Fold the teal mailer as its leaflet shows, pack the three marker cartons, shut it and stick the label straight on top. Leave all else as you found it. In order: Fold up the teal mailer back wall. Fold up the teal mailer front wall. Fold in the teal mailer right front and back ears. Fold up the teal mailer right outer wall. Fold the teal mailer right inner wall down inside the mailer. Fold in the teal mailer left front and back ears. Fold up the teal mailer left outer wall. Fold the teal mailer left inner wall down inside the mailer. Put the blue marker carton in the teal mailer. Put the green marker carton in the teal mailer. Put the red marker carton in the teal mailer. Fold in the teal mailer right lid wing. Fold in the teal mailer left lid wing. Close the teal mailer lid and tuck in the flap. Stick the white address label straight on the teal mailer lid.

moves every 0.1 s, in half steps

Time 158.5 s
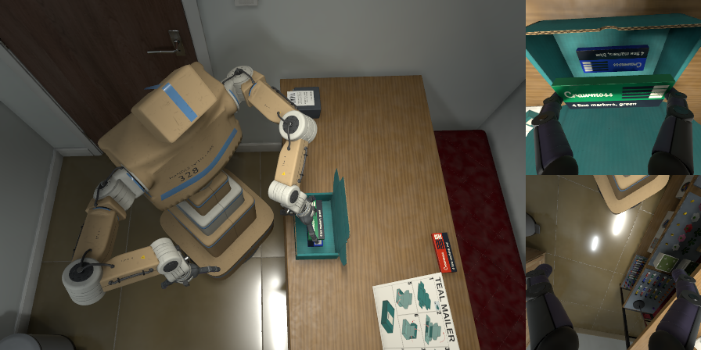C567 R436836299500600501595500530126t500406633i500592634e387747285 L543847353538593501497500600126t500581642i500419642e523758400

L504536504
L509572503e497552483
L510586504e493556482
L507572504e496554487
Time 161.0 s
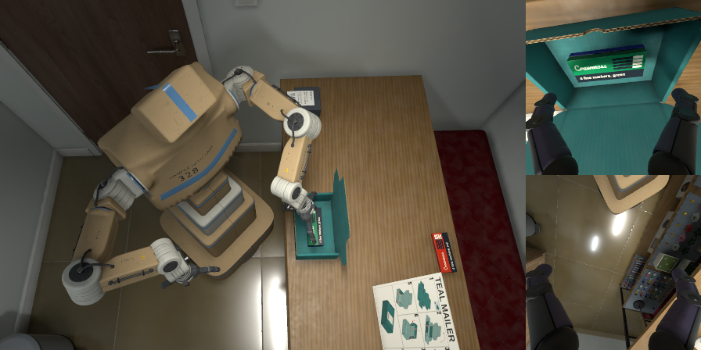C567 R435836299500600501595500530126t500406633i500592634e387747285 L543848357537593497508500600126t500590636i500410637e528757405

L486472554501540504500t500490507i500507504
L488476558503544506500t500495503i500506504
L488476558503544506500t500491506i500511507
L488476555503544506500t500499500i500503502
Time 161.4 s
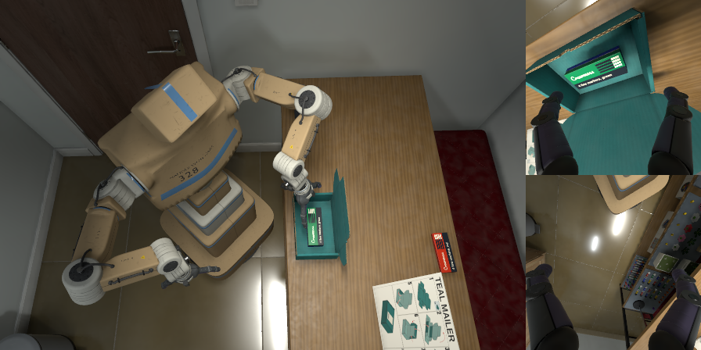C567 R436836299500600501595500530126t500406633i500592634e387747285 L541844366532594489534500594126t500583641i500417641e535749418

L487476557503544506500t500494503i500510504
L488478555503544506500t500493503
L489480557504544504500t500491503i500511502
L491482555506542506500t500492502
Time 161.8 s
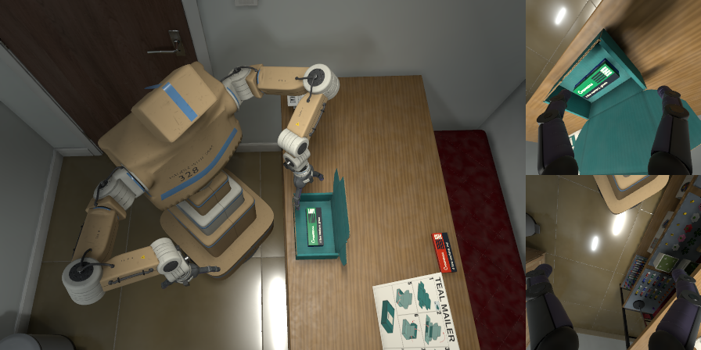C567 R436836299500600501595500530126t500406633i500592634e387747285 L538839379524595480565500576126t500573646i500429646e541745434

L492482557506542506500t500493500i500511500e514490575
L495484557504542504500t500492500i500505500
L495486557506544503500t500491500i500510500
L495488557506544503500t500491500i500505500
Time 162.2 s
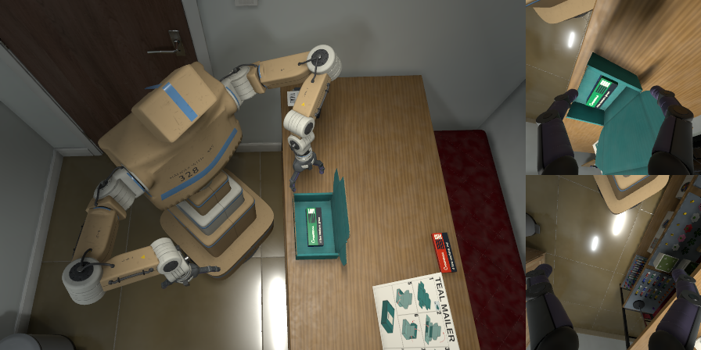C567 R436836299500600501595500530126t500406633i500592634e387747285 L537836390515596477585499552107t500563646i500439647e544744451

L495488557506544503500t500493500i500510500
L495488557506542503500t500494500i500505500
L496488558504544501500t500494500i500510500
L495488557504544501500t500493500i500505500
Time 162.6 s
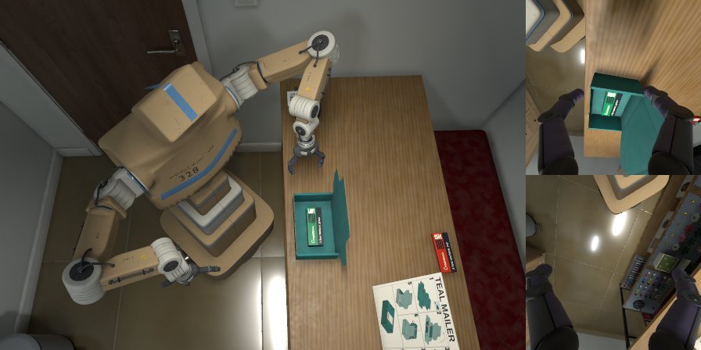C567 R436836299500600501595500530126t500406633i500592634e387747285 L536834402506597477597500524089t500554646i500448647e544747466

L495488554506542503500t500493500i500505500e498526554
L498492534504526501500i500501500
L499496513503510500500t500501500i500509500
Lt500501500i500504500
